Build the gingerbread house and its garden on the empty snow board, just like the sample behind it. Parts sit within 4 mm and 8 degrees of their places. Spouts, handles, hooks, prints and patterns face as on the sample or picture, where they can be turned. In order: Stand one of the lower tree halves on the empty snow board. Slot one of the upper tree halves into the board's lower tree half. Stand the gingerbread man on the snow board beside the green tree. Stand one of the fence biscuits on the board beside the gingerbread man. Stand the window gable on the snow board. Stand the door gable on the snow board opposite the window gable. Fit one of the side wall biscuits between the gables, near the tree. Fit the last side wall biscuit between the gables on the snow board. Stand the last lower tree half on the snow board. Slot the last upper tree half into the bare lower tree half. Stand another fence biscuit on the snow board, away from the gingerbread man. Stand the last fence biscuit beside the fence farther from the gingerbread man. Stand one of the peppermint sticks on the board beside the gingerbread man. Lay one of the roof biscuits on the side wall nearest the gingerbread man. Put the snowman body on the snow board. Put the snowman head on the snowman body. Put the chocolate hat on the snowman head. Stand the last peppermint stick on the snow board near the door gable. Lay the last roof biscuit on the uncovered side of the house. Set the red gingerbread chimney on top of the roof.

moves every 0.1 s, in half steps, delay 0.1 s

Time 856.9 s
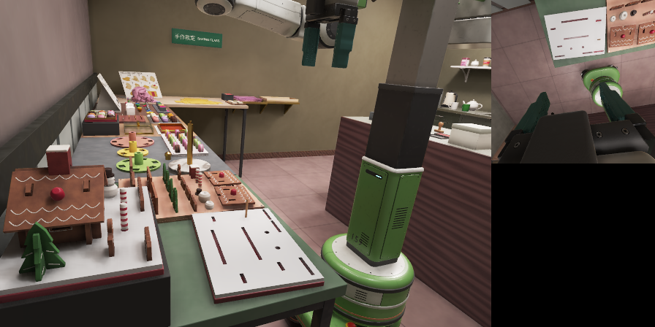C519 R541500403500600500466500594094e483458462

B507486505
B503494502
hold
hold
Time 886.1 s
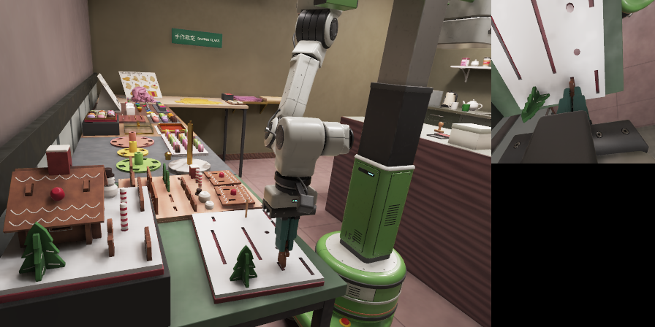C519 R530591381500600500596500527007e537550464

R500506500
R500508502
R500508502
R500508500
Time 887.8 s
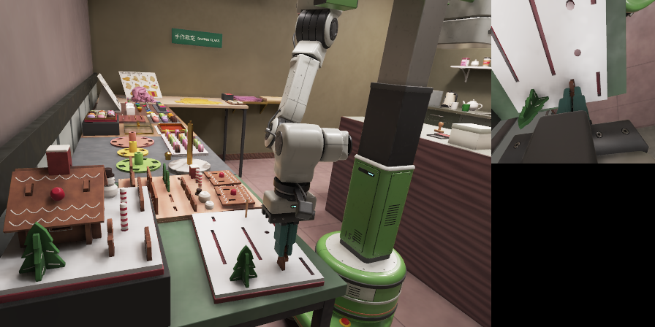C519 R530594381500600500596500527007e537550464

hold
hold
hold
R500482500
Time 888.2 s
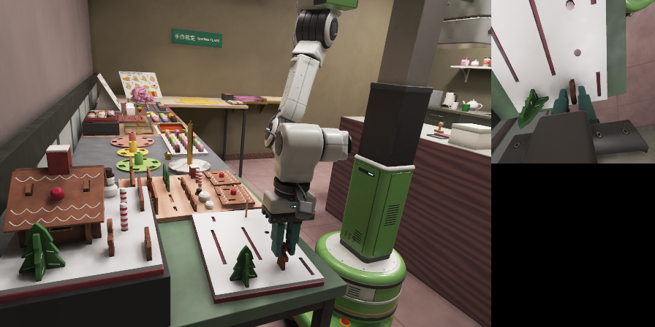C519 R530594381500600500596500527021e537550464

R500462502
R489448515500508500500e506502501
R473450533500516500500e515510511
R455468552500514500500e493514532
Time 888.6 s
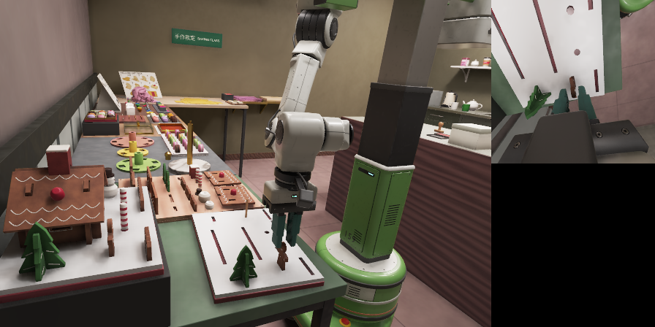C519 R528586383500600499597500524021e538551465

R443490563e461514554
R440504567500498500500e442510567
R444504569500494500500e438504570
R447502570502494500500e440498569
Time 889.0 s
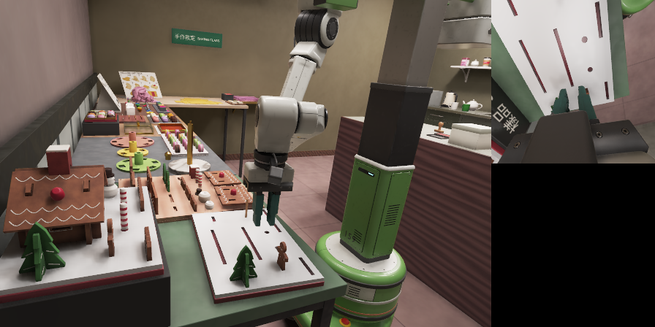C519 R516584396500600499598500521021e529553478

R441502573502494500500e448498570
R434502579502494500500e463502570
R431504582502494500500e477504569
R431504582502494500500e487504567
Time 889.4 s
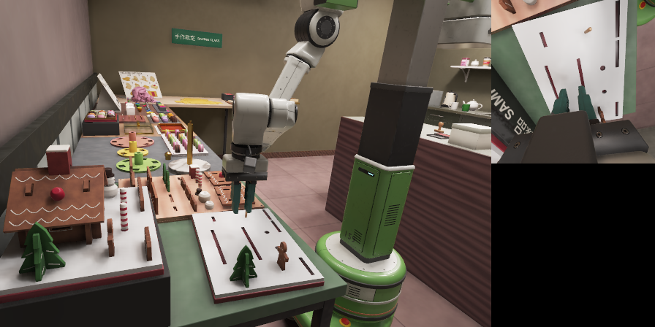C519 R506584409500600499597500525021e522553489

R433504581500494500500e492504563
R433504581500492500500e497504558
R431504582502492500500e500502551
R431506582502494500500e501500547
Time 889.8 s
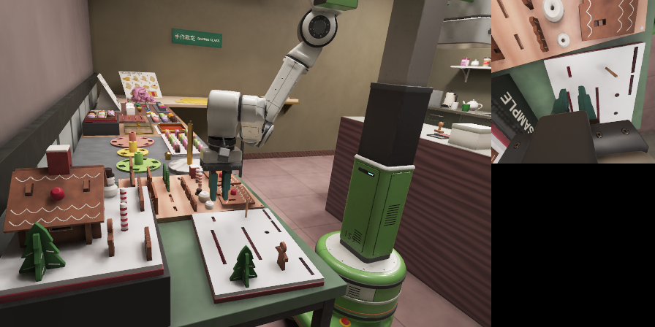C519 R491585426500600499596500530021e520554502

R432510579502494500500e502500545
R439516574500494500500e501500541
R457528551
R478536528500498502500
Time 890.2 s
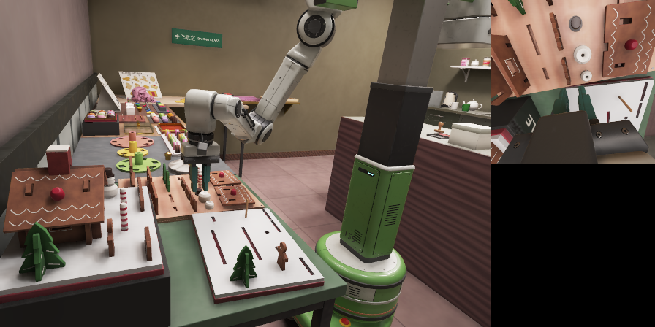C519 R477587443500600500594500534021e520554512

R494526510
hold
R500500500
hold
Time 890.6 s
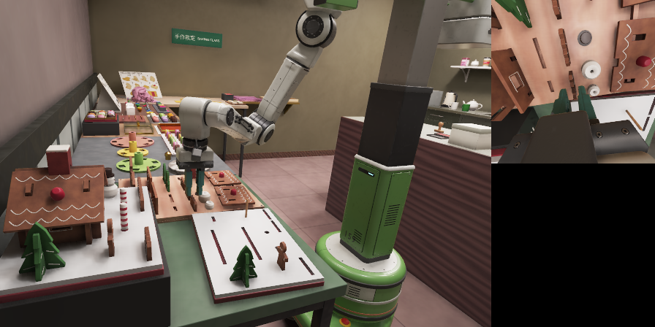C519 R474592447500600500594500535021e522555514

hold
R500516500
R500532500
R500540500
R500536500
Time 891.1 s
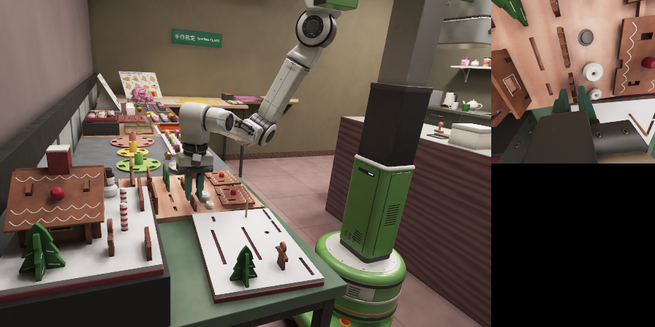C519 R474597446500600500594500535021e524556514

R500522500
R500508500500500500500
hold
R500498500500500500487
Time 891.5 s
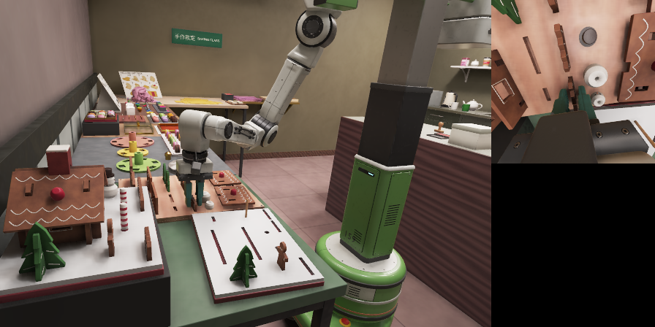C519 R474601446500600500594500535021e525556513

hold
hold
hold
hold
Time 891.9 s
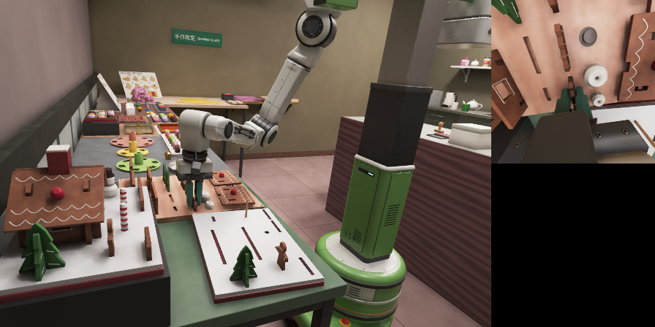C519 R474601446500600500594500535007e525556513

hold
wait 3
Re518508481
Re533514466
Re536514463
